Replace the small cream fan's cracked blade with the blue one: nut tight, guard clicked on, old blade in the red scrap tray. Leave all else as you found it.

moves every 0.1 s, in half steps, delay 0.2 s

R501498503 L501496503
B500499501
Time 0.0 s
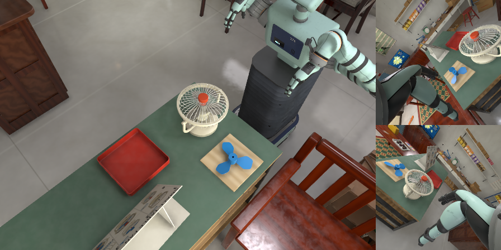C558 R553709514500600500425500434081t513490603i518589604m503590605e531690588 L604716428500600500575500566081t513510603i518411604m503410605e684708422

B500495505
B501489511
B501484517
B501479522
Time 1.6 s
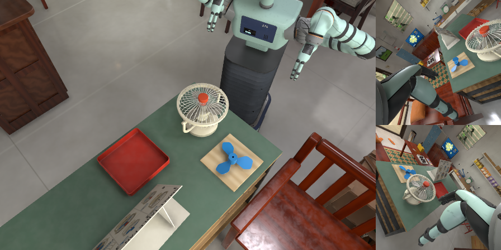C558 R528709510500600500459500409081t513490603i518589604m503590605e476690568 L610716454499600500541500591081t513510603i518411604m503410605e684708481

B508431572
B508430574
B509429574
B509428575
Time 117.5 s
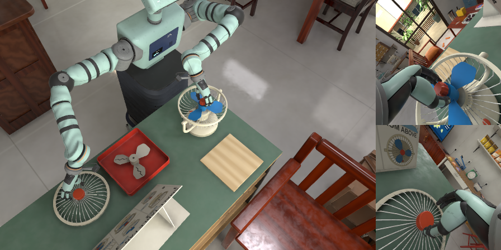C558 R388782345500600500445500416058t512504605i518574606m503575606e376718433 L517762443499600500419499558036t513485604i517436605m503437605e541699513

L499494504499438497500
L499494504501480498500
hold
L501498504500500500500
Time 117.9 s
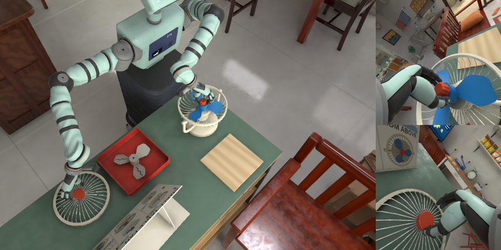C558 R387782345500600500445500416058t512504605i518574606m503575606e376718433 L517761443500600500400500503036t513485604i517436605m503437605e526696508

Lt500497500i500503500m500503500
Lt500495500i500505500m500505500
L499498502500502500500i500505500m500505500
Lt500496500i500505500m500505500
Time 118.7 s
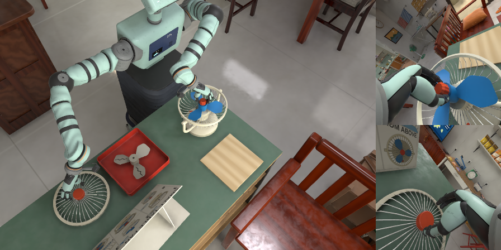C558 R388782345500600500445500416058t512504605i518574606m503575606e376718434 L517761443500600501400500504025t513480605i518442606m503443606e526696508

L499498504500588500500t501489497i500508498m500504498
L501498504499606502500e615544535
L501496504499608502500t501490498i500509498m500506499
L499496504499608502500t500490498
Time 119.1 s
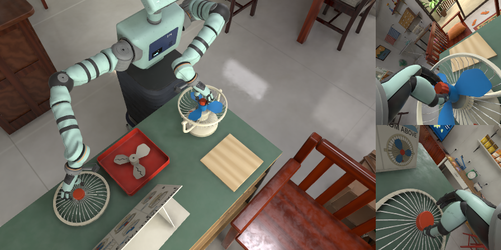C558 R388782345500600500445500416058t512504605i518574606m503575606e376717433 L517762443501600501413500549024t513478604i518442605m503442605e543700514

L498498506499608502500m501504499
L498498506499608502500
L498498506502608501500
L500498506502608501500
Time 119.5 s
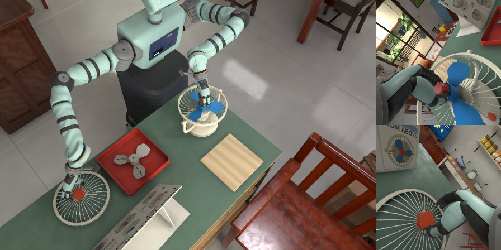C558 R388782345500600500445500416058t512504605i518574606m503575606e376718433 L517761443501600500477500597023t513478604i518442605m503443605e563716523

L500498506501608503500
L501498504499610502500
L501498504499610502500
L501498504500610500500
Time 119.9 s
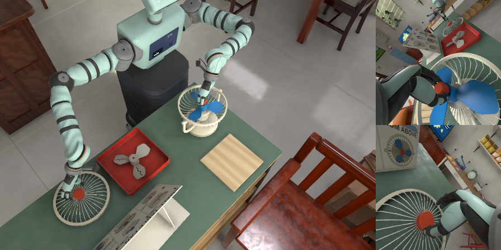C558 R388782345500600500445500416058t512504605i518574606m503575606e376717434 L517761443501600500564499576023t512479604i518443605m504443605e566731524

L501498504500602500500
L501496504500562500500t502489497i499508498m500505498
L501496504500522500500
L500496506
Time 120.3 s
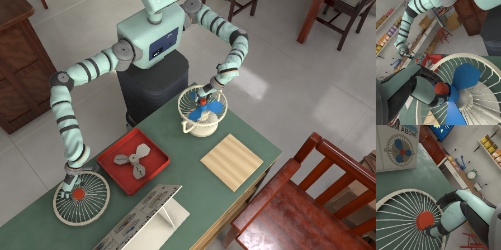C558 R388782345500600500445500416058t512504605i518574606m503575606e376717434 L517761443499600500598501519023t513479604i518443605m503443605e557735514

hold
Lt501492498i500506498m500503499
Lt501497500i500502500m500501500
L501496504501496498500t500501500i500499500m500499500
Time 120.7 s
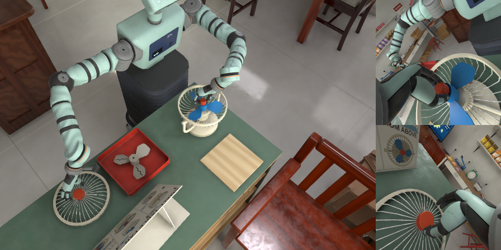C558 R388782345500600500445500416058t512504605i518574606m503575606e376717434 L517762444499600500599500516024t513479604i518443605m503443605e557735513

Lt500501500i500499500m500499500
L501498504498490499500t500502500i500498500m500498500
L501498504498452499500t500502500i500498500m500498500
L499496504501412498500t500504500i500496500m500495500
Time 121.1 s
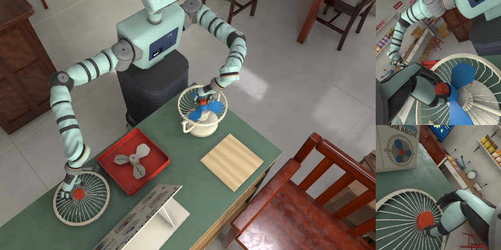C558 R388782345500600500445500416058t512504605i518574606m503575606e376717434 L517762444500600500598500521027t512481604i518441605m503441605e558735514

L498496506500394500500
L499496504497390501500
L497496503497390501500m501499500
L495498502498392499500e492432505
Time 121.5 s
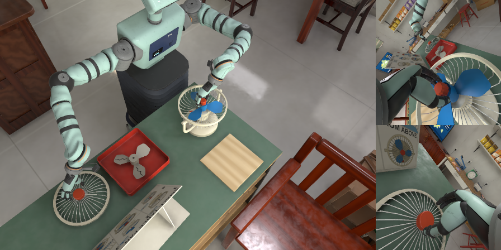C558 R388782345500600500445500416058t512504605i518574606m503575606e376717434 L517762444501600501549499587035t512484604i518437605m503437605e567729524

L497496501498392499500
L500496500498390499500
L500496500498390499500
L500494500499390497500
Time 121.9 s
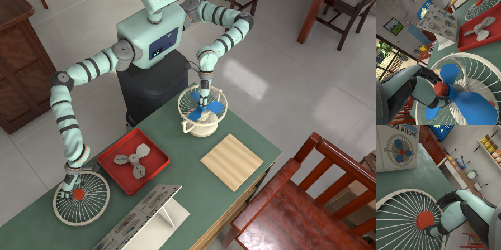C558 R388782345500600500445500416058t512504605i518574606m503575606e376717433 L517762443499600501468499595036t512485604i518437605m504436605e561713523

L499494502499390497500
L501496503499390497500
L501496503499390496500
L501494503501398496500
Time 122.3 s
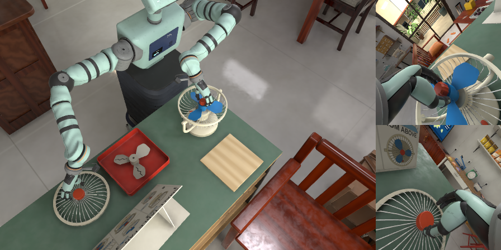C558 R387782345500600500445500416058t512504605i518574606m503575606e376717433 L517762443499600500408499540036t512485604i518437605m504436605e541698513

L499492502499438497500
L499494504499480497500
L501496504500496500500
hold
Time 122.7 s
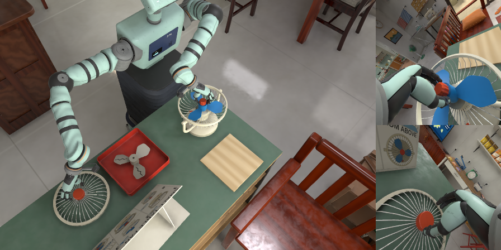C558 R388782345500600500445500416058t512504605i518574606m503575606e376717433 L517761443500600500400500503036t512485604i518437605m504436605e525695508

hold
Lt500497500i500503500m500503500
L501498504500502500500t500495500i500505500m500505500
L502498505500504500500t500495500i500505500m500505500
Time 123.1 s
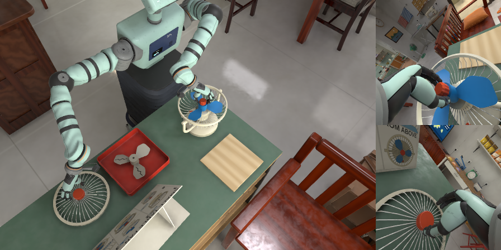C558 R387782345500600500445500416058t512504605i518574606m503575606e376717433 L517761443500600500400500503033t512483604i518438605m504438605e525695508

Lt500495500i500505500m500505500
L499496502500502500500t500496500i500501500m500505500
L499496502500510500500t501500500i500501500m500501500
L499498504500548500500t501495499i500504499m500501499
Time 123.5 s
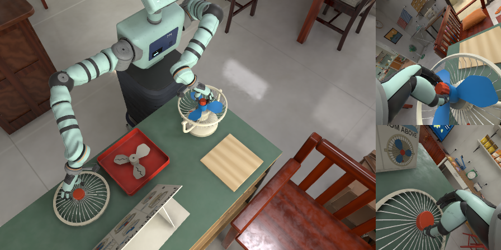C558 R388782345500600500445500416058t512504605i518574606m503575606e376717433 L517761443500600500400500505026t512480605i518441606m504442606e526695508

L498498506500588500500t501490497i500508498m500503498
L500498506499604502500t500488497i500509498m500505498e613542535
L500498506499608502500
L500496506499608502500i499508498
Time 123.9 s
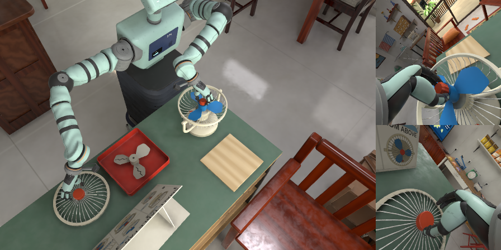C558 R388782345500600500445500416058t512504605i518574606m503575606e376718433 L517762443500600501424500565023t514478604i518443605m504442605e543699514

L500496506500608500500t498490498
L500498506500610500500
L502498507501610503500
L502498505501608503500
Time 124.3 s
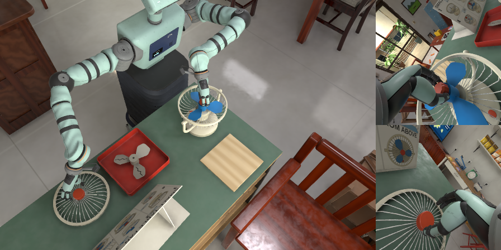C558 R388782345500600500445500416058t512504605i518574606m503575606e376718434 L517761443501600500487500599023t513478604i518443605m503442605e563715523

L502498505501608503500
L502498505501610503500
L503498503501610503500
L503498503501610503500
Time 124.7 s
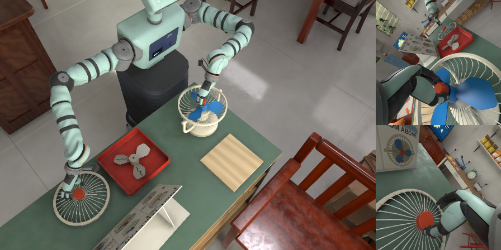C558 R387782345500600500445500416058t512504605i518574606m503575606e376718434 L517761444501600501564499576023t513478604i518442605m503442605e567730524

L501498503499602502500
L501498503499564502500
hold
hold
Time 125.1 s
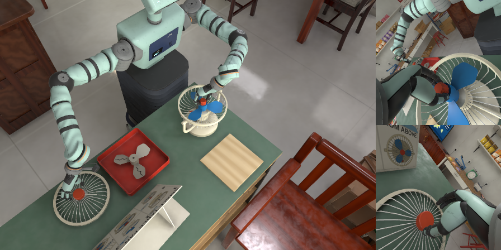C558 R388782345500600500445500416058t512504605i518574606m503575606e376718434 L517762444500600499599500517023t513478604i518443605m503442605e558735514

hold
Lt499495499i500504499m500503499
Lt501500500i500500501m500501500
L501496504500498500500t500501500i500499500m500499500
L501496504500490500500t500502500i500499500m500498500
L499498504500452500500t500502500i500498500m500498500
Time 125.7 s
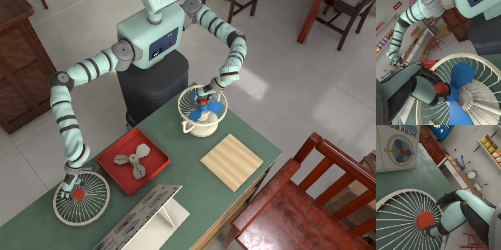C558 R388782345500600500445500416058t512504605i518574606m503575606e376718434 L517762444500600500598500517025t514479605i518441606m503442605e558735514

L499498504500412500500t500503500i500497500m500497500
L499496504500394500500t499505500i500495500m500496500
L499496504497390501500i500496499
L497496503497390501500i500498500
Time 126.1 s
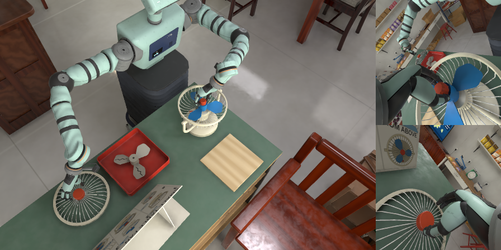C558 R388782345500600500445500416058t512504605i518574606m503575606e376718434 L518762444501600501580498560030t514481605i518439606m503438606e565732522

L495496502497392501500
L497496501498392499500i500501500
L500496500498390499500
L500496500498390499500
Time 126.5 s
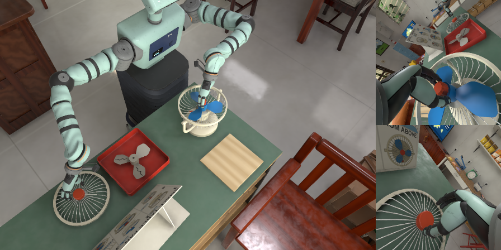C558 R387782345500600500445500416058t512504605i518574606m503575606e376718433 L517762444500600501500499600036t513485605i518436606m503436605e564716525

L499494502498390499500
L499494502499390497500
L502496501501390496500
L501496503501390498500
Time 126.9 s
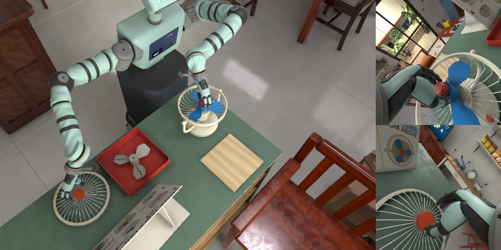C558 R388782345500600500445500416058t512504605i518574606m503575606e376718433 L517762443499600500433499574036t513485605i518437605m503436605e546699516

L499494502499398497500e398494459
L499492502499438497500
L499494504501480498500
hold
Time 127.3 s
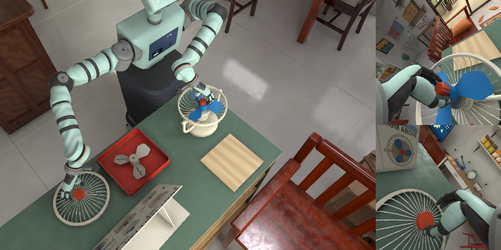C558 R387782345500600500445500416058t512504605i518574606m503575606e376718433 L517762443500600500400500507036t513485605i518437605m503436605e527696508

L501498504
L499498504500500500500
hold
Lt500495500i500505500m500505500
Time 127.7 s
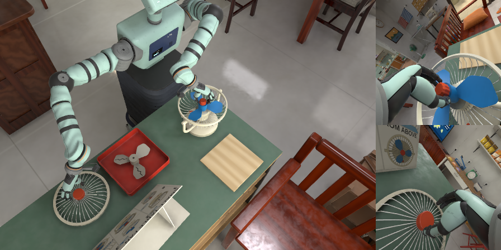C558 R388782345500600500445500416058t512504605i518574606m503575606e376718434 L517761443500600500400500503036t513485605i518437605m503436605e526696508

hold
L501496503500502500500t500495500i500505500m500505500
Lt500495500i500505500m500506500
L499496504500502500500t500500499i500505500m500505500
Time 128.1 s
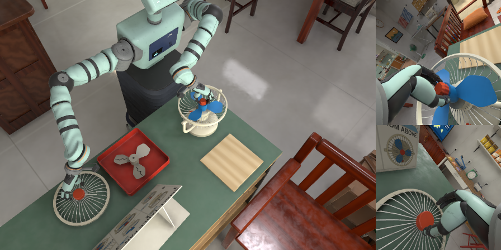C558 R388782345500600500445500416058t512504605i518574606m503575606e376718434 L517761443500600500400500503028t513481605i518441605m503441605e526696508

Lt500499500i500501500m500501500
L499498504500528500500t500494499i499504499m500501499
L499498504500572500500t501488498i499506498m500503498
L500498506499598502500t501486497i500509497m500505498
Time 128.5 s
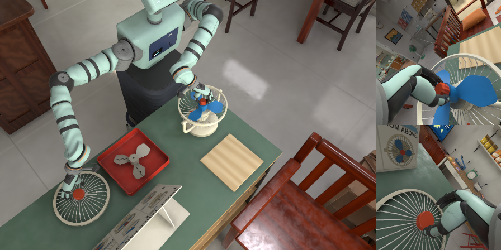C558 R388782345500600500445500416058t512504605i518574606m503575606e376718434 L517761443501600501401500513026t513480605i518442606m503442606e528695509

L500498506499606502500t500488497e614550537
L499498504499608502500i500510498
L499498504499608502500
L498498506501608503500
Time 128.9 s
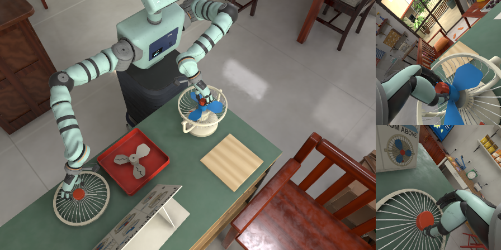C558 R388782345500600500445500416058t512504605i518574606m503575606e376718434 L517762443500600500432500573023t513478604i518442605m503443605e552704518

L500498506502610501500
L501498504499610502500
L501498504499608502500
L501498504501608503500
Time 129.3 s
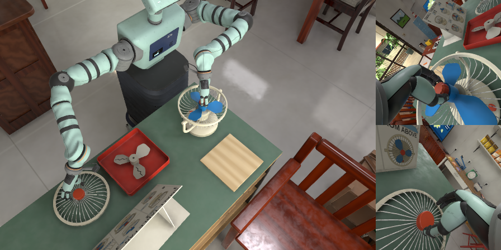C558 R388782345500600500445500416058t512504605i518574606m503575606e376718434 L517761443501600501508499600023t513478604i518443606m503443605e566722525

L501498504501608503500
L501498504499608502500
L501498504500610500500
L501498504500586500500
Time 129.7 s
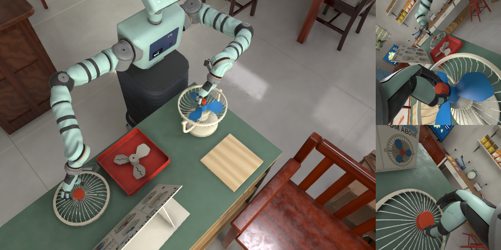C558 R388782345500600500445500416058t512504605i518574606m503575606e376718434 L517761444500600501579500562023t512479604i518443606m503443605e564734520

L501496504500540500500
L501496504
Lt501492498i499506498m501502499
hold
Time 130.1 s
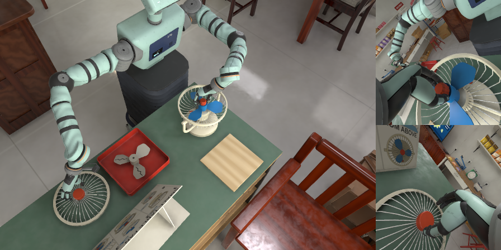C558 R388782345500600500445500416058t512504605i518574606m503575606e376718434 L517762444499600500599501517023t512479604i518443606m503443605e557735514

Lt500496499i500503499m500501499
Lt500499500i501500500m500501500
L501496504498498499500t500501500i500499500m500499500
Lt500501500i500499500m500499500
L499498504500474500500t500502500i500498500m500498500
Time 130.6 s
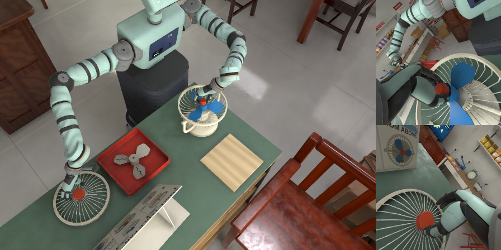C558 R388782345500600500445500416058t512504605i518574606m503575606e376718434 L517761444500600500598500518027t512481605i518441606m503442605e557735514

L499498504501430498500t500503500i500498500m500497500
L499496504500400500500t500505500i500495500m500495500
L498496506497392501500t500503500
L499496504497392501500
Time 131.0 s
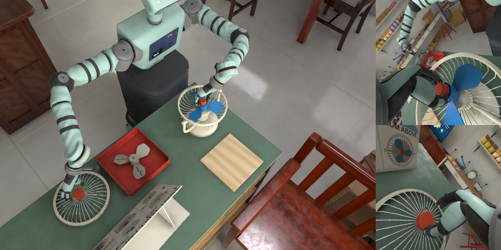C558 R388782345500600500445500416058t512504605i518574606m503575606e376718434 L517762443501600501580499559032t512484605i518439606m503439605e564733521

L497496501498392499500
L497496501498394499500e481430495
L497496501497392501500
L499496502498392499500i500501500
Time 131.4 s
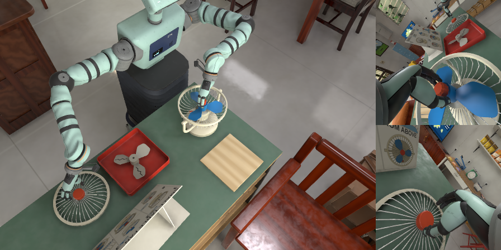C558 R387782345500600500445500416058t512504605i518574606m503575606e376718434 L517762444501600501511499599037t512485605i518436606m503436605e565719525

L502496501499392497500
L502494501499416497500
L499494502499460497500
hold
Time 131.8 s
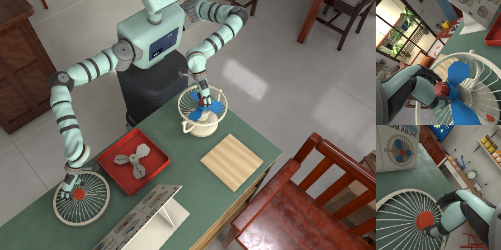C558 R387782345500600500445500416058t512504605i518574606m503575606e376718433 L517762443499600500440499580036t512485605i518437606m503436605e552704518

hold
hold
hold
L499496502t501497500i500504500m501503500
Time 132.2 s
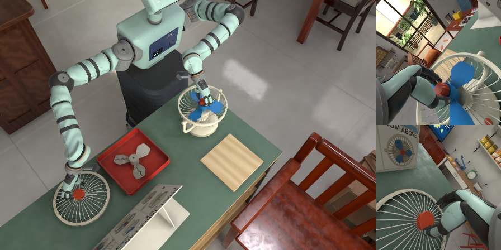C558 R388782345500600500445500416058t512504605i518574606m503575606e376718434 L517762443500600500437500578036t512485605i518437606m503436605e551703518

L501496503500502500500t501495500i500506500m501505500
L501496503t500495500i500506500m500505500
L501496503500502500500t500495500i500506500m500505500
Lt500496500i500501500m500505500
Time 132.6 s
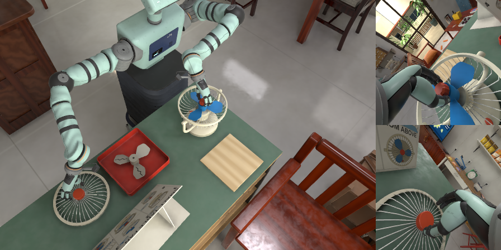C558 R387782345500600500445500416058t512504605i518574606m503575606e376718434 L517761443500600500438500578028t513481605i518441606m504441605e551703518

L501496504500510500500t500501500m500505500
L500498506500548500500t500496499i499506498m500501499
L500498506499586502500t500491498i499509498m500502499
L500498506499604502500t501487497i499510497m500503498
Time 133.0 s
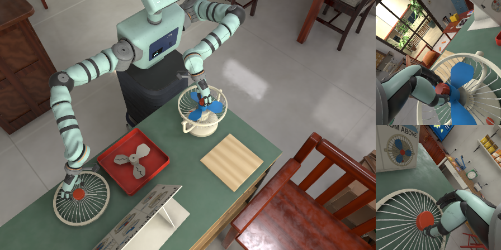C558 R387782345500600500445500416058t512504605i518574606m503575606e376718434 L517761443501600501452500588025t513481605i518442606m503443606e555706520

L502498507500608500500t500488497
L502498505500608500500i500510497m500504498
L502498505499608502500t499490498
L503496503501608503500
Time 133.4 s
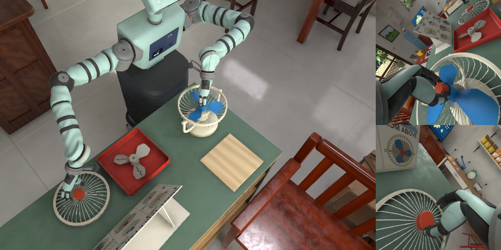C558 R387782345500600500445500416058t512504605i518574606m503575606e376718434 L517762443501600501539499592023t514478604i518443605m503443605e567723526

L503496503501608503500
L503496503499608502500
L503496503499600502500
L501496503499562502500
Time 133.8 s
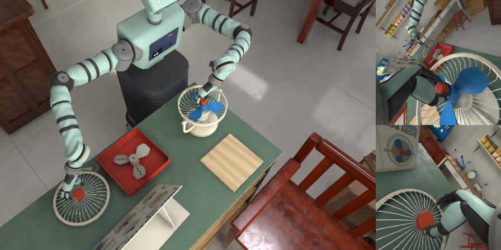C558 R387782345500600500445500416058t512504605i518574606m503575606e376718434 L517762444500600500594500535023t514478604i518443605m503442605e562734519

L501496503500522500500
L501496504t498490497
hold
Lt499493498i499508498m501503499
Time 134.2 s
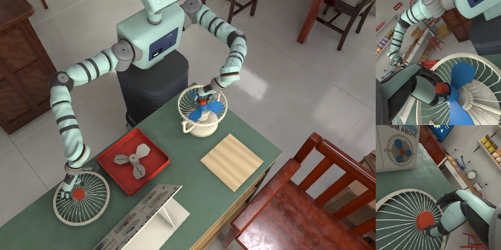C558 R388782345500600500445500416058t512504605i518574606m503575606e376718434 L517762444500600500599500517023t513478604i518443605m503442605e557735514

Lt500498500i500503500m500501500
Lt501500500i500499500m500499500
L501496503500498500500t501501500i500499500
L501498504500490500500t500502500i500498500m500498500
L499498504500452500500t500503500i500498500m500498500
L499496504501412498500t500505500i500496500m500495500
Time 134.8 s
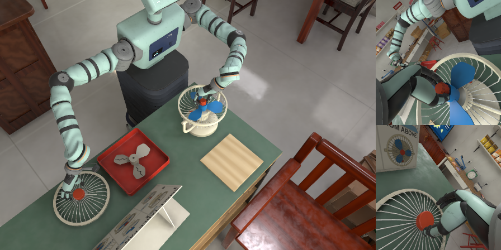C558 R388782345500600500445500416058t512504605i518574606m503575606e376718434 L518762444500600500598500521027t514480604i519440606m503440605e558735514

L499496504500394500500t499504500i499496499m500497500
L499496504497390501500t499503500
L497496503497390501500i499499500
L495496502497390501500
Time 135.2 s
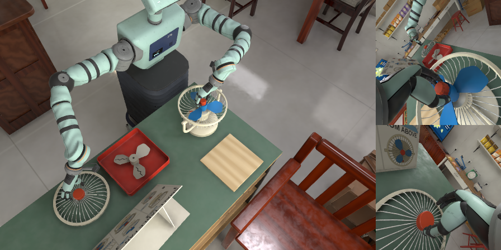C558 R388782345500600500445500416058t512504605i518574606m503575606e376718434 L518762444501600501558499581035t513484604i518436605m503437605e567728525

L497496501498392499500
L499496502498390499500
L500494500498390499500
L500494500499390497500
